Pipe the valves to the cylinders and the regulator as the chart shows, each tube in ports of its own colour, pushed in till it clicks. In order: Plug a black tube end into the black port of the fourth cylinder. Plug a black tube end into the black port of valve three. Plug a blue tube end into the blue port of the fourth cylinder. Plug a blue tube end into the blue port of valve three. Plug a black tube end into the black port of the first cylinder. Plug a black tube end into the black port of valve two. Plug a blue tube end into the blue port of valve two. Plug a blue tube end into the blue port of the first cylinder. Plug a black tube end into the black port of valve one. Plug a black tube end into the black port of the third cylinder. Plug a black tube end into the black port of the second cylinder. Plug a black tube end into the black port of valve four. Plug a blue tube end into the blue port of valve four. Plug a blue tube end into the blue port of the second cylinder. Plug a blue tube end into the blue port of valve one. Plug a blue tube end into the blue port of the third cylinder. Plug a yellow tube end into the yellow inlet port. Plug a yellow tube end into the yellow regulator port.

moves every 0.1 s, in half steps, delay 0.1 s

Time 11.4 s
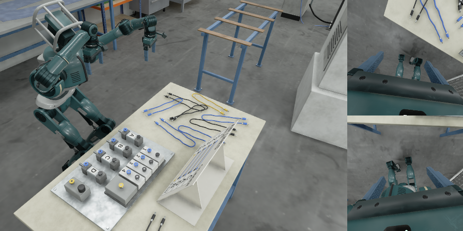C541 R410685551500600501471501404110e370664497 L477692610501600500472500404110e435672662

hold
R500496500 L500496500
R500488500e500488500 L500488500e500488500
R500478500e500476500 L500478500e502476501
R500468500e498466499 L500468500e500466503
R500458500e500460500 L500458500e498460499
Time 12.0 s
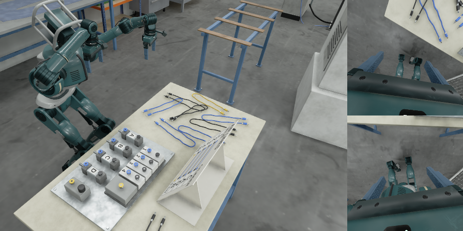C541 R410680551500600501471501404110e370660497 L477688610501600500472500404110e435667662

R500448500e500454503 L500448500e497454495
R500450500e500456503 L500450500e498454496
R500456500e500458500 L500456500e500458500
R500456500e500458500 L500456500e500458500
R500458500e500458500 L500458500e500458500
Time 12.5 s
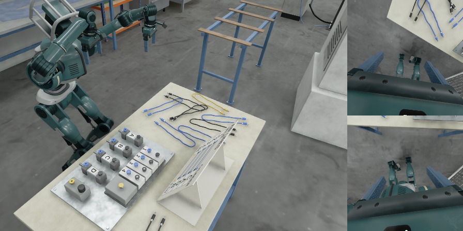C541 R410667550500600501471501404110e370648497 L477675610500600500472500404110e434655661

R500460500e500460500 L500460500e500458500
R500458500e500458500 L500458500e500458500
R500460500e500458500 L500458500e502458501
R500460500e500458500 L500460500e500458500
R500458500e500460500 L500460500e500458500
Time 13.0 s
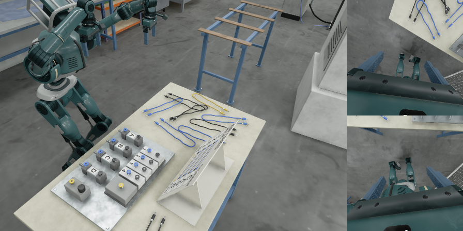C541 R410656551500600501471501404110e370637497 L477664610500600500472500404110e434644661

R500458500e500458500 L500458500e500458500
R500460500e500458500 L500458500e500460500
R500460500e500460500 L500460500e500460500
R500460500e500460500 L500462500e500460500
R500462500e500460500 L500462500e500460500
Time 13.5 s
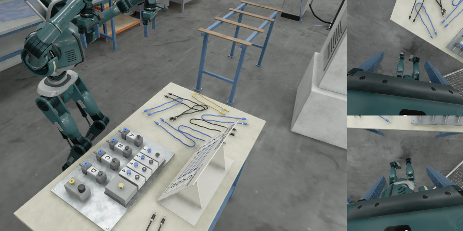C541 R410645551500600501471501404110e370626498 L477653610500600500472500404110e434633661

R500462500e500460500 L500460500e500462500
R500462500e501462498 L500462500e502462501
R500466500e501462496 L500466500e502462504
R500478500e499468494 L500476500e502468507
R500488500 L500488500
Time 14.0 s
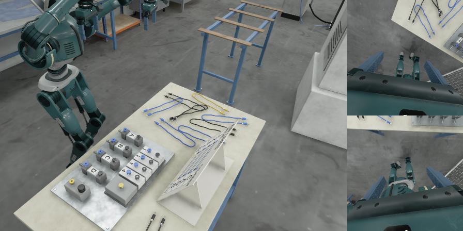C541 R410636551500600501471501404110e370615497 L477643610501600500472500404110e434623662

hold
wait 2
L500498500
hold
hold
L499502494497500500500
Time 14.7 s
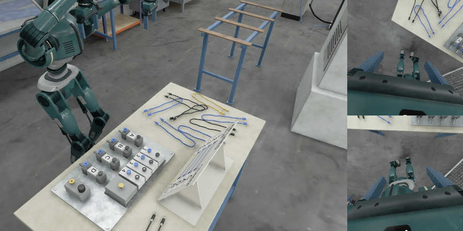C541 R410635551500600501471501404110e370615497 L477643610501600500472500404110e434622662

L496504486493498502500
L493508479488496506500
L490510471481494508500
L486510460477492510500e504508511
L479508453473490514500e504508511
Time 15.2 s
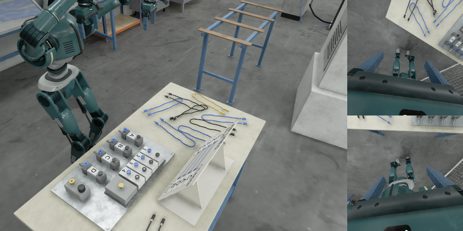C541 R410635551500600501471501404110e370615497 L475645604496599489475488404110e436625663

L476504447469488519500e507512511
L471500441466486524500e507518513
L464492436462482528500e509520515
L458482434458478536500e509524520
L453470434457476545500e511528522
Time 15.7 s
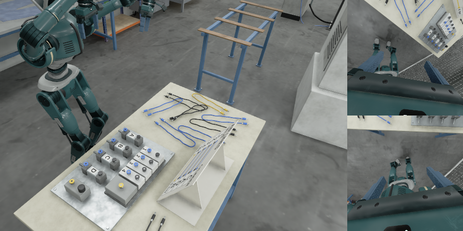C541 R410635551500600501471501404110e370615497 L467645589480588458494456411110e438629667

L450458437458474553500e511530522
L452442441457472563500e510530523
L456428449458472572500e508532525
L462414462461472581500e507534526
L472402475465476592500e505538529
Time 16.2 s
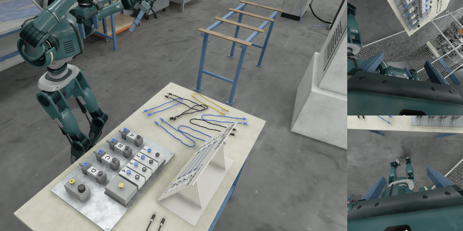C541 R410636551500600501471501404110e370615497 L455630573457546422547437437110e440637673

L487394487467478602500e506536528
L506392502473482611500e505540529
L525394517476488619500e502540530
L543404529478494623500e500536528
L561420539482500629500
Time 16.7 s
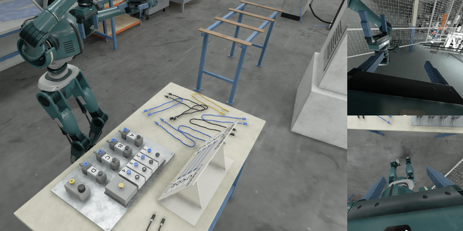C541 R410636551500600501471501404110e370615497 L455602573460478411591500459110e441647681

L575440544484508636500
L589462543484512638500
L593484531487516638500
L590504513489518632500
L581524495493518625500
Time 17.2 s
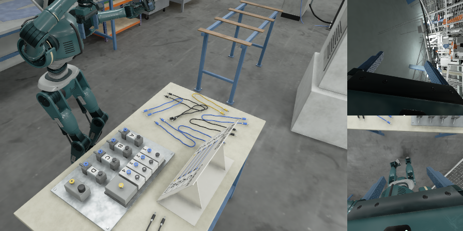C541 R410635551500600501471501404110e370615497 L477591583508444418527581447110e440655687

L567546484495518622500
L549564480496520620500
L532582477499520620500
L512594472504518613500
L499606463513512605500
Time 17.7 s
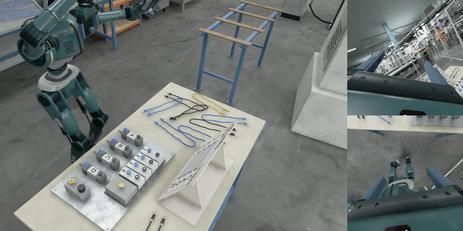C541 R410635551500600501471501404110e370615497 L491607578544474414431552449110e441658685

L494620457526504592500
L489626456536498577500
L485626465543492565500e509468463
L479618481545488559500e505462468
L474608497546486555500e505464465
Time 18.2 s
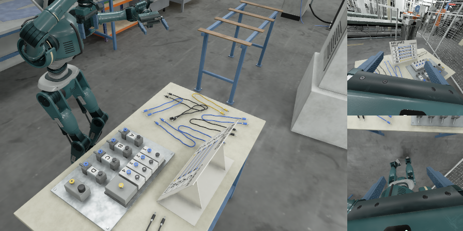C541 R410635551500600501471501404110e370615497 L488639568543533416411502454110e443653677

L468598508544484551500e503472467
L468586518542482544500e501468470
L467574525541480538500e500472472
L468560531541480532500e501474467
L468550533539480528500e498476473
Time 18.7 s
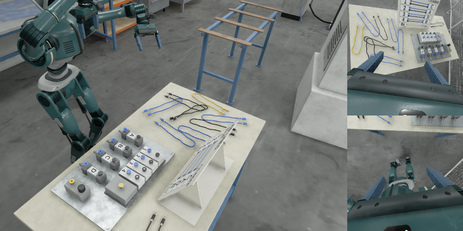C541 R410635551500600501471501404110e370615497 L480663571531577444423486437110e443645669

L471540536535482523500
L473532537532482521500
L475524534529484518500
L479516529526486513500
L483512525521488509500
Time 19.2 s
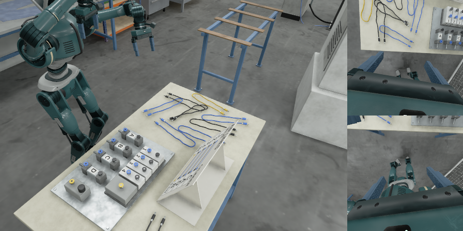C541 R410635551500600501471501404110e370615497 L473672581521594475437493423110e443641664

L488508521517490508500
L492504517513494506500
L494502511509496502500
L496502505504498501500
hold
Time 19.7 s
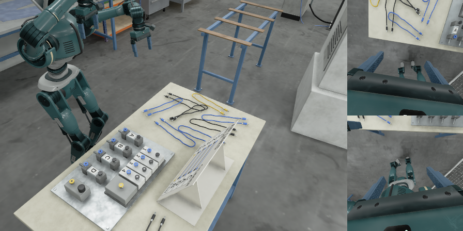C541 R410635551500600501471501404110e370615497 L470674585518598488443500418110e442639662

hold
hold
R500500503
R499502507504502501500
R498504516510502503500
R495506522515504504500
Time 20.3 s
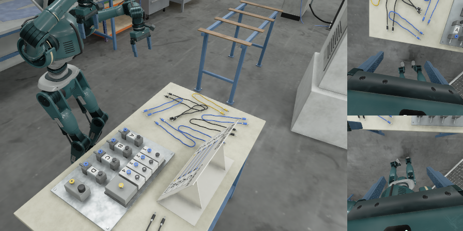C541 R409636552499600503470503405110e370615497 L470674585517598488443500418110e442639662

R495506532519506505500
R493506541524510509500e499506494
R488504550528512512500e498506493
R485500557534514515500e499508492
R483494563539516518500e500512490
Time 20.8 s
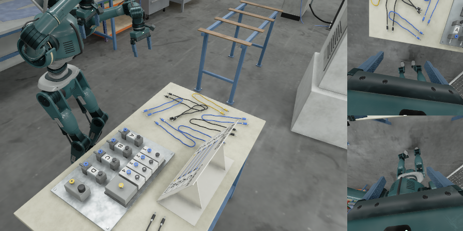C541 R407637562493597525461520410110e371617495 L470674585517598488443500418110e442639662

R480486566543520524500e502516488
R479476571548524530500e502518488
R480464573550528537500e503518487
R484450572551530546500e503518487
R488438567553534552500e503520487
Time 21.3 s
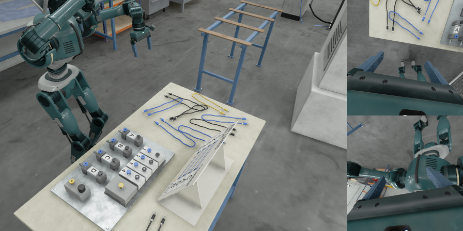C541 R402630581479574564435539435110e371621492 L470674585517598488443500418110e442639662

R495426560554536561500e501524486
R507416549553536568500e501524486
R523408539553538578500e500524484
R540406524554538586500e500524484
R559408509553538594500
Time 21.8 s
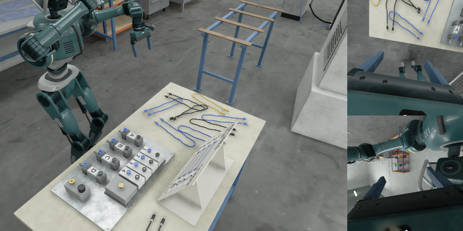C541 R405609595479519596403508477110e371627489 L470674585517598488443500418110e442640662

R579418491551536600500
R597434475550534607500
R610456462549532608500e495526483
R617480450549532608500e494524485
R619508444546532606500e493522487
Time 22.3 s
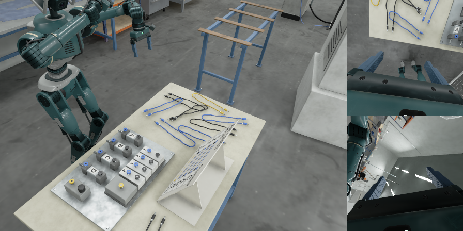C541 R429592589520469593432428491110e371634485 L470674585517598488443500418110e442639662

R614534440543530603500
R604554437541530599500
R590572436536532596500
R573586438533532590500e495516491
R554598438530534588500e497520490
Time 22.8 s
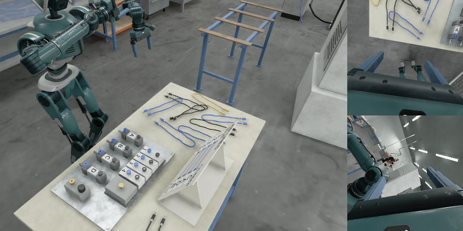C541 R456605573571481568509407465110e369638482 L470674585517598488443500418110e442640662

R537604440525534584500e496516492
R519608444522532579500e495512493
R501610447517532575500e495512493
R486608450514532572500e495506496
R472602455510530567500e495508496
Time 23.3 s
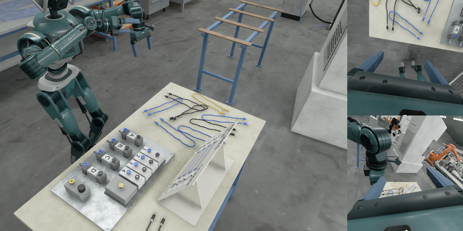C541 R461634557585529544552443437110e368642480 L470674585517598488443500418110e442639662

R460598458507528565500e495508496
R450590460504528562500e497508495
R442582461502526558500e497506498
R436572464500524554500e495508496
R435562469498520550500e497506498
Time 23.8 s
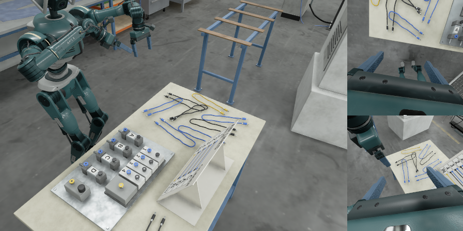C541 R448658547565571527555480419110e366645478 L470674585517598488443500418110e442640662

R437552470497518546500e498504499
R438544471493518541500e498502499
R442536474493516538500e501506498
R446526478492512532500e501506498
R452520480493510528500e498502499
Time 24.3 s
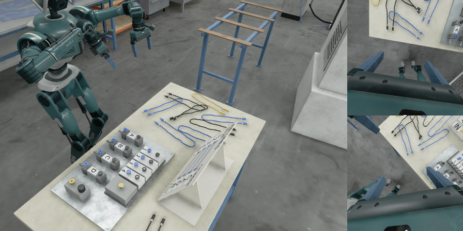C541 R431670539536592515546497411110e365647478 L470674585517598488443500418110e442639662

R458516482494508523500e498502499
R467512487495506519500e500502500
R475508490496506515500e500500500
R483506492495504509500e500500500
R491502495e500500500
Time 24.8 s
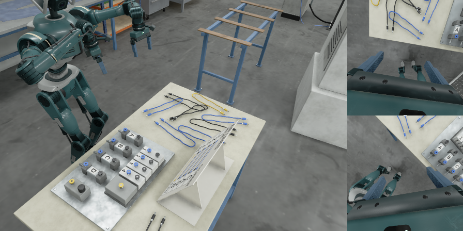C541 R422673535520597509540500408110e365647477 L470674585517598488443500418110e442639662

R497502498499500502500
hold
hold
hold
hold
B500497501
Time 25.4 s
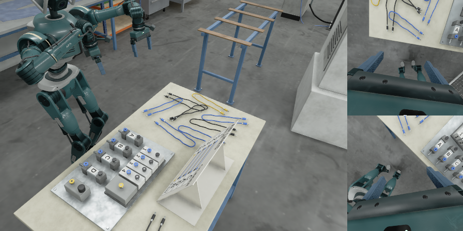C541 R421674535519598508540500408110e365647477 L470674585517598488443500418110e442639662

B501495503
L498500499 B501492504
B501489505
B501487506
B501485508
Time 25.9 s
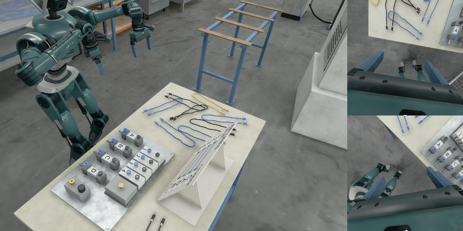C541 R421674532519598508541500409110e366647473 L469674583517598488444500417110e441639659

B502482509
B502479510
B502477511
B502476512
B503474513
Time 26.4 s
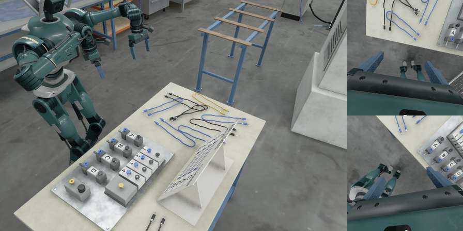C541 R422674524519598509544500410110e369647463 L468674577518598489447500415110e436639652

B503472514
B504469515
B504468516
B504466517
B503465517
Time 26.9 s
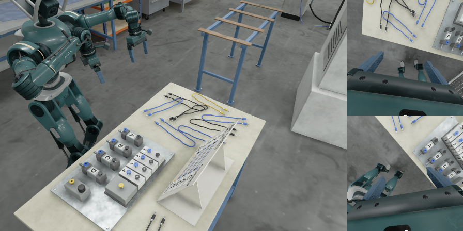C541 R424674513518598510549500413110e375647448 L467674568518598490452500412110e431639641

B503464518
B504463518
B505462519
B505461519
B504461520
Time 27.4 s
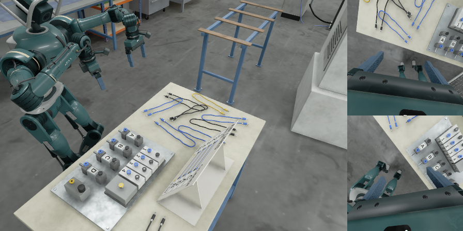C541 R426674499518598511555500417110e382647431 L466674557519598491458500409110e425639627

B504460520
B504460520
B505459520
B505460520
B504460520
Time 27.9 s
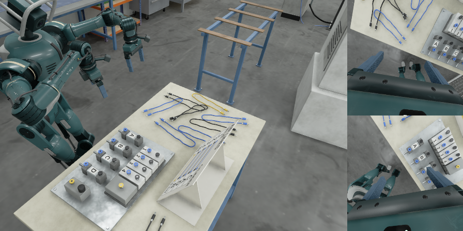C541 R431674484517598512561500421110e392647413 L465674545520598493465500406110e420639612

B504460519
B504461519
B504461519
B504463519
B504464518
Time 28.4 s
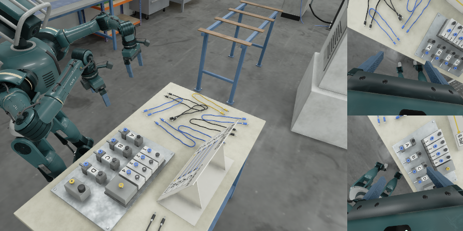C541 R436674470516598514567500426110e402647396 L466674533520598494472500404110e415639596

B504465517
B504466517
B504468516
B503470515
B503471514
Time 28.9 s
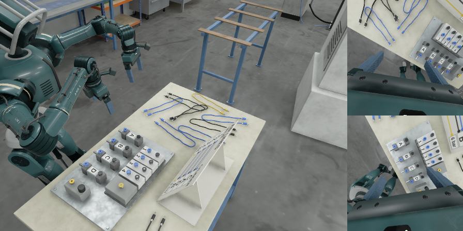C541 R441674458515598515571500430110e412647383 L467674523520598496478500402110e413639583

B502473513
B502475512
B502478511
B503480510
B502482509
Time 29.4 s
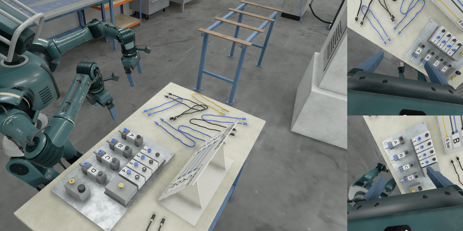C541 R445674450514598515575500433110e419647374 L468674516521598497483500402110e412639574

R500500500 B502484508
B501486507
B501489506
B501492504
B501495503
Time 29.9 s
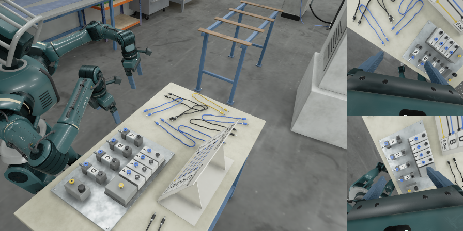C541 R448674445514598516576500435110e424647369 L469674512521598497485500401110e411639569

B500497501
hold
hold
hold
hold
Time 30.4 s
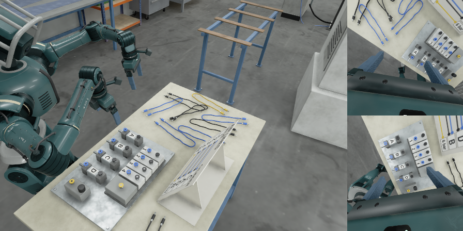C541 R448674445514598516576500436110e424647368 L470674511521598497485500401110e411639568

R507508491498512503460 L500500503500500500460
R515518478494524508460 L499500507500500500460
R523532465490540513460 L502500514500500500460
R532542454486556517460 L502500517500500500460
R539550444488566521460 L502500520500500500460
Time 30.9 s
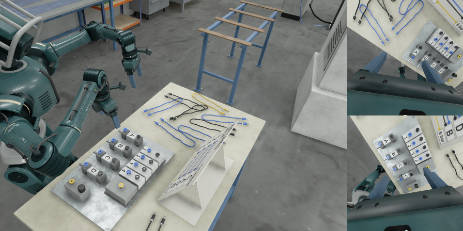C541 R452679439510599508560500420085e424649368 L470674514521598497485500401086e410640570

R543554440490570525460 L502500520500500500460
R541554438492570527460 L504500521500500500460
R541552443494568526466 L504500521500500500465
R542554441500570526500e493518489 L503502522
R541556438503572525500e492518488 L501500521
